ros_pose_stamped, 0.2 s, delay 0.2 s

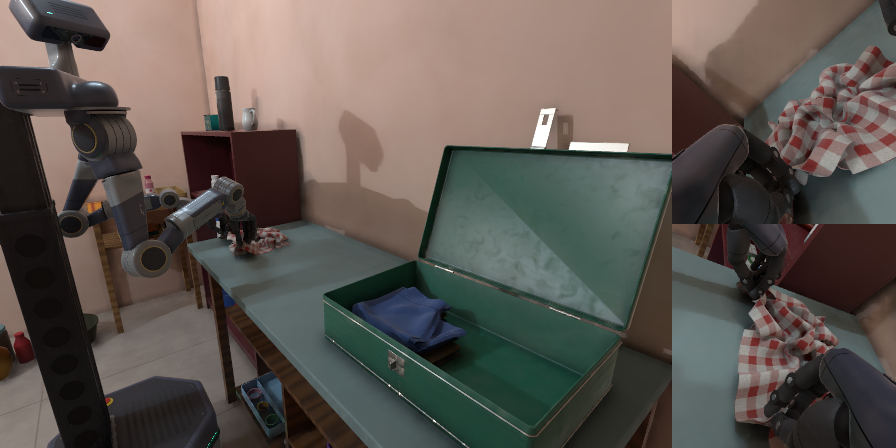R 421 -63 58, 1 2 -100, 56 83 2, 0, tips 16 46 122, 26 52 125, 4 53 124, -13 48 122, -28 50 109. L 423 143 37, 30 -4 -95, -94 12 -31, 0, tips 15 -51 120, 23 -54 124, 3 -53 124, -13 -50 121, -28 -52 109. Base. Camera 42 -1211 450, 54 79 -28, 82 -57 -3
right_pose: {position: {x: 0.4212, y: -0.0629, z: 0.0577}, orientation: {x: 0.296, y: 0.955, z: 0.012, w: 0.003}}
right_gripper: {position: 0.0000}
right_thumb: {thumb_x: 0.0155, thumb_y: 0.0462, thumb_z: 0.1217}
right_index: {index_x: 0.0263, index_y: 0.0525, index_z: 0.1252}
right_middle: {middle_x: 0.0040, middle_y: 0.0532, middle_z: 0.1244}
right_ring: {ring_x: -0.0128, ring_y: 0.0483, ring_z: 0.1219}
right_little: {little_x: -0.0279, little_y: 0.0501, little_z: 0.1095}
left_pose: {position: {x: 0.4235, y: 0.1431, z: 0.0366}, orientation: {x: -0.651, y: 0.743, z: -0.115, w: 0.103}}
left_gripper: {position: 0.0000}
left_thumb: {thumb_x: 0.0148, thumb_y: -0.0506, thumb_z: 0.1198}
left_index: {index_x: 0.0229, index_y: -0.0539, index_z: 0.1245}
left_middle: {middle_x: 0.0033, middle_y: -0.0531, middle_z: 0.1240}
left_ring: {ring_x: -0.0127, ring_y: -0.0500, ring_z: 0.1215}
left_little: {little_x: -0.0278, little_y: -0.0516, little_z: 0.1089}
base: {forward: 0.0000, left: 0.0000, turn_left: 0.000}

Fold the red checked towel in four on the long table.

right_pose: {position: {x: 0.4213, y: -0.0629, z: 0.0576}, orientation: {x: 0.296, y: 0.955, z: 0.012, w: 0.003}}
right_thumb: {thumb_x: 0.0184, thumb_y: 0.0671, thumb_z: 0.1108}
right_index: {index_x: 0.0202, index_y: 0.0379, index_z: 0.1186}
right_middle: {middle_x: 0.0047, middle_y: 0.0460, middle_z: 0.1213}
right_ring: {ring_x: -0.0128, ring_y: 0.0482, ring_z: 0.1219}
right_little: {little_x: -0.0278, little_y: 0.0501, little_z: 0.1095}
left_pose: {position: {x: 0.4232, y: 0.1426, z: 0.0488}, orientation: {x: -0.651, y: 0.743, z: -0.116, w: 0.103}}
left_gripper: {position: 0.0003}
left_thumb: {thumb_x: 0.0187, thumb_y: -0.0657, thumb_z: 0.1118}
left_index: {index_x: 0.0204, index_y: -0.0410, index_z: 0.1187}
left_middle: {middle_x: 0.0041, middle_y: -0.0471, middle_z: 0.1211}
base: {forward: 0.0001, left: 0.0000, turn_left: 0.000}
